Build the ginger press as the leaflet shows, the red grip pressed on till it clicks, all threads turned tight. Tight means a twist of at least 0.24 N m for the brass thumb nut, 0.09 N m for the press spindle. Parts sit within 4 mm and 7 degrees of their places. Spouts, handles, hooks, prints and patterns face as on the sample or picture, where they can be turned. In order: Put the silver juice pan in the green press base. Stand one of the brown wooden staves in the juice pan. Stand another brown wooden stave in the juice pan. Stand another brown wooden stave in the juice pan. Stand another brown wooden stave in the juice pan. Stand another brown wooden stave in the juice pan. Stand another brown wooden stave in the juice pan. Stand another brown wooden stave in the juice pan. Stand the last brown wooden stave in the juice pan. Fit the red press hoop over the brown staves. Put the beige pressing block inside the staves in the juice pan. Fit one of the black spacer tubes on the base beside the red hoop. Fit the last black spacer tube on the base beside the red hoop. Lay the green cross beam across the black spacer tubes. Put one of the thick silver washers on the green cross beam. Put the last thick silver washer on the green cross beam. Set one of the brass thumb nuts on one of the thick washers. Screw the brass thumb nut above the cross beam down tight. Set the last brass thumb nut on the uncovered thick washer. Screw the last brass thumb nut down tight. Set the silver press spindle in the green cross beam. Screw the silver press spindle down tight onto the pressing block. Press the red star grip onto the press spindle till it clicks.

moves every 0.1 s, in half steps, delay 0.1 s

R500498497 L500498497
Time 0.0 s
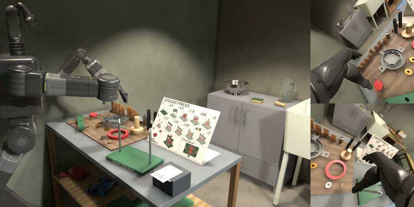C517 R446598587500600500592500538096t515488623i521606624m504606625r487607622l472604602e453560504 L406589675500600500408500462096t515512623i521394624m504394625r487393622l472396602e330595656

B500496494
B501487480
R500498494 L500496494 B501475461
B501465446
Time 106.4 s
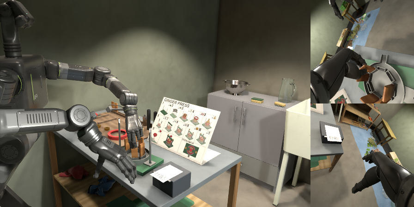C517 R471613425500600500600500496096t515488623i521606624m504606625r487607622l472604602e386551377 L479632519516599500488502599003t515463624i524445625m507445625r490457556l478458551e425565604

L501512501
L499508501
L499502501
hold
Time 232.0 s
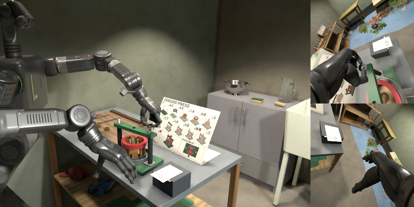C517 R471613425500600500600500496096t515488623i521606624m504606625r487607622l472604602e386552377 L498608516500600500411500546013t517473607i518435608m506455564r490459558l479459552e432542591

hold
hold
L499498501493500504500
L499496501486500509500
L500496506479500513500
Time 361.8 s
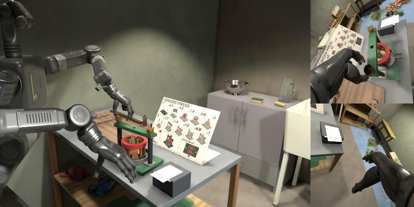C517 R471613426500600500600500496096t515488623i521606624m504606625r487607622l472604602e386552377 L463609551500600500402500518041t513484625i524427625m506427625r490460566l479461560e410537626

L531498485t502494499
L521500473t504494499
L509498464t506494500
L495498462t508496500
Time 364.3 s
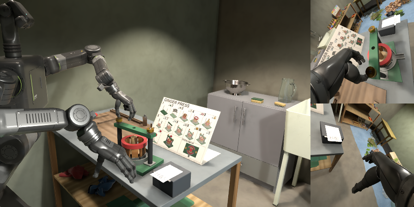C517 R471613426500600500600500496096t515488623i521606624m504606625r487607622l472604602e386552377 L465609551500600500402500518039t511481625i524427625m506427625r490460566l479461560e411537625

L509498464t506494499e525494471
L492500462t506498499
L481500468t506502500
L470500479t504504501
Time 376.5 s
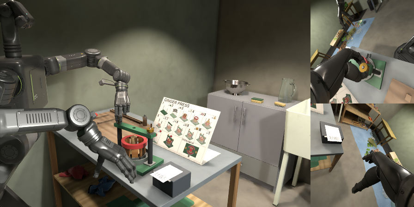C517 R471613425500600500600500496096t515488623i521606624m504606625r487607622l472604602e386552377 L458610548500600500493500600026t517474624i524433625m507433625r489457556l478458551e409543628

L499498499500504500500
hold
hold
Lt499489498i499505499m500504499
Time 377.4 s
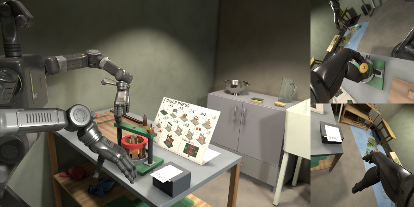C517 R471613425500600500600500496096t515488623i521606624m504606625r487607622l472604602e386551377 L458609547500600500499500600030t517477625i524432626m507432625r489457556l478458551e410543627

L496500502500420500500t501503500i500496500
L496498502500428500500t501503499m500498500e488420489
L497496500500440500500t500502499r500501502l500501501e495436485
L499498501500444500500t499500500m500499500r501504503l501503503e497468492
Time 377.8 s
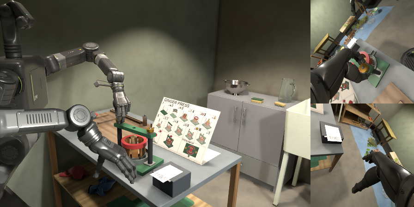C517 R471613425500600500600500496096t515488623i521606624m504606625r487607622l472604602e386552377 L458610547500600501450499587037t517480625i524427626m507428625r489457556l478458551e406529627

L497500500499442501500t498499500r500501505l500501504e496518510
L499500501500434500500r500501504l501501503e500552517
L500500503500426500500r500498505l501500502e506576517
L503498503500416497500r500501505l500499503e520568500
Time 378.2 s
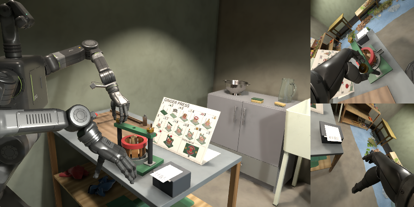C517 R471613425500600500600500496096t515488623i521606624m504606625r487607622l472604602e386552377 L457610547499600501424499565037t515480624i524427626m507428625r490459560l478460555e406532628

L501498501499402499500l500500503
L501496501500392497500r500501503
L500498500500386500500
L500498500501386501500l501500501e573498409
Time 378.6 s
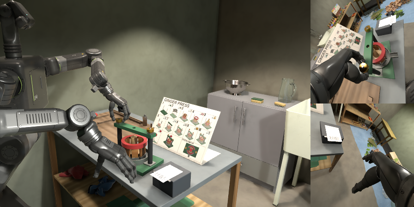C517 R471613425500600500600500496096t515488623i521606624m504606625r487607622l472604602e386552377 L457610548500600499400500506037t515479624i524427626m507428625r490460565l478460558e412543624

L500500500501384501500e569496399
L499498501503386500500l501500501e559482401
L496504502501386501500e547460396
L499496501501406501500e531442413
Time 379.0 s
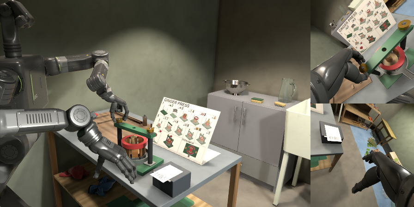C517 R471613425499600500600501496096t515488623i521606624m504606625r487607622l472604602e386552377 L458610547500600499425499434037t515479624i524427626m507428625r490460566l479460559e425543607

L499498501501446501500
hold
L497500506
L499500504500500500500
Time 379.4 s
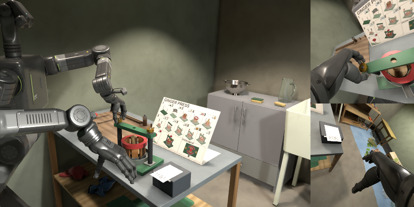C517 R471613425500600500600500496096t515488623i521606624m504606625r487607622l472604602e386551377 L458610547500600500459500409037t515479624i524427626m507428625r490460566l479461559e429536596

hold
hold
L499496501t500498500i500503500m500502500
Lt500495500i500506500m500505500
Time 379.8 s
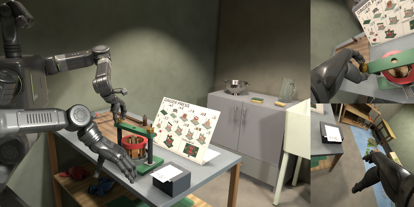C517 R471613425500600500600500496096t515488623i521606624m504606625r487607622l472604602e386552377 L458610547500600500459500409037t515479624i524427626m507428625r490460566l479461559e429536596

L497496503
L497498503500504500500t500496500i500506500m500505500
L499498501500522500500t500501500i500506500m500501500
L499498501500542500500t500493499i499504499m500503499e489482517
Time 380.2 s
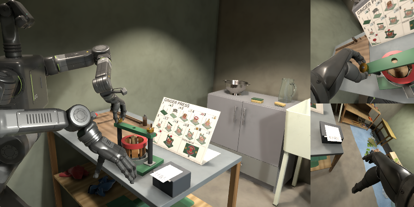C517 R471613425500600500600500496096t515488623i521606624m504606625r487607622l472604602e386552377 L458609547500600500459500409029t515476624i524432626m507431626r490460566l479461559e429536596

L497498500500554500500t501479494i498509497m499509496r500500497l500500498
L496498502500558500500t503466487i498515494m499515493
L497498503500558500500t503465486i498517494m499517493r500500497l500500497
L497498503500556500500t502466486i498519494m499518493r500500497
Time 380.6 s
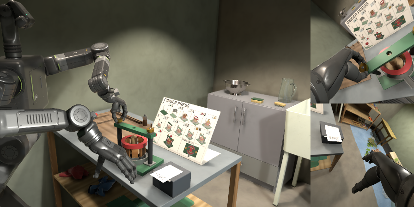C517 R471613425500600500600500496096t515488623i521606624m504606625r487607622l472604602e386552377 L458610547500600500431500427025t516473624i524434625m506433625r490460564l479460558e427533601

L499496504500556500500i497518494r500500497l501499498e475488540
L499496504500556500500r500500497l501499498
L499498504499556499500r500500497l501499498
L499498504499556499500
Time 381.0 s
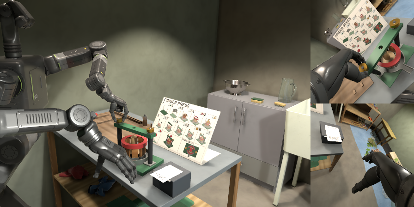C517 R471613425500600500600500496096t515488623i521606624m504606625r487607622l472604602e386552377 L458609547499600500409500459024t517473624i524435625m505434625r490460561l479460555e422531609

L499496504499556499500r500499497l500500498e466494545
L499498504500556500500
L500498503500556500500
L500498503500556500500t500466486m501517493r499499498l500499498
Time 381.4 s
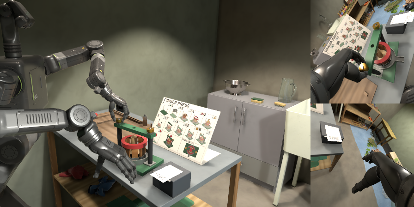C517 R471613425500600500600500496096t515488623i521606624m504606625r487607622l472604602e386552377 L457610547500600500400500497024t517473624i524434625m505434625r490459558l479459553e415531618

L500496503499556499500e467496535
L500496503499556499500
L500498503500556500500r500498499
L502498504499556501500
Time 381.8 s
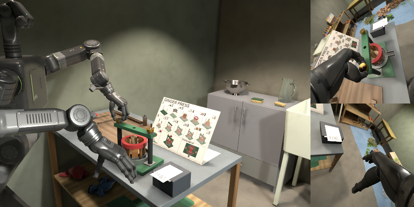C517 R471613425500600500600500496096t515488623i521606624m504606625r487607622l472604602e386552377 L457610547500600500408500540024t515473624i524435625m507433625r490458556l478458551e408530626

L502498504499556501500e483496515
L502498504500556500500e489506512
L502498504500556500500e495514509
L503498503500556500500
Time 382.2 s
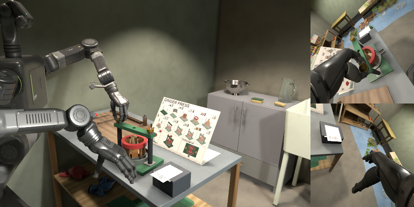C517 R471613425500600500600500496096t515488623i521606624m504606625r487607622l472604602e386552377 L457610547500600501427499568024t515473624i524435625m507433625r490457556l478458551e406529627

L503498503499556501500
L503498503499556501500
L501498501497558500500
L501496501499558499500
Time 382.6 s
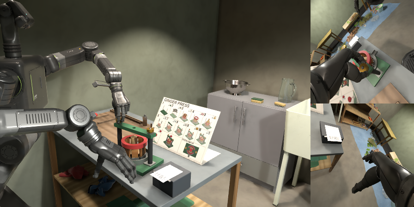C517 R471613425500600500600500496096t515488623i521606624m504606625r487607622l472604602e386552377 L457610547500600501457499590024t516473624i524435625m507433625r490457556l478458551e406534629

L501496501500558500500
L500496500499554501500
L500496500499536501500
hold
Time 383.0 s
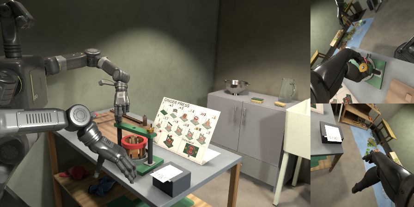C517 R471613425500600500600500496096t515488623i521606624m504606625r487607622l472604602e386552377 L457610547500600500497500600024t519473624i524434625m507434625r490457556l478458551e410544627

Lt495465485m499515493
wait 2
Lt496482494i499509497m500508497
L500494500500502500500t501500500i501500500m501500500
Lt500501500i500499500m501499500
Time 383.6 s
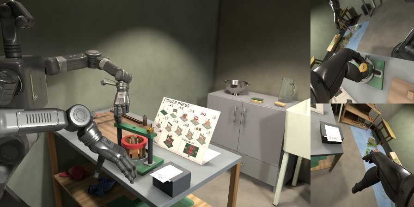C517 R471613425500600500600500496096t515488623i521606624m504606625r487607622l472604602e386552377 L457610547500600500500500600024t520473624i523434625m506434625r490457556l478458551e410544627

L499496501500496500500t500501500i500499500m500498500
L499498501500468500500t499501500i499498500m500498500e487474507
Re500500500 L499500501500438500500t499501500i500497500m500497500
L497498503500424500500t497505500i500494500m500495500r500502504l500501503
